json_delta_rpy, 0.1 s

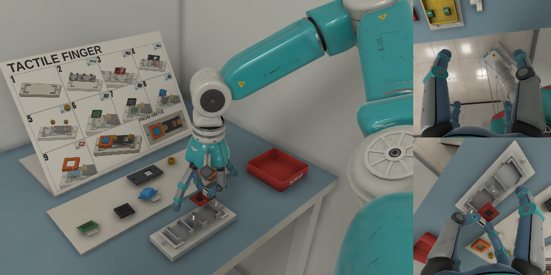R 272 -543 68, -1 0 -100, 78 -63 0, 11, tips 0 -12 122, 76 0 121, 0 12 122, -84 0 118. L 416 -49 260, 0 0 -100, 0 -100 0, 126, tips 0 73 123, 73 0 123, 0 -73 123, -73 0 123. Camera 208 36 536, 10 -85 -51, -99 -14 4

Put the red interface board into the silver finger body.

{"right": {"position": {"x": -2.7, "y": 4.7, "z": -3.5}, "grip": 0.00}}
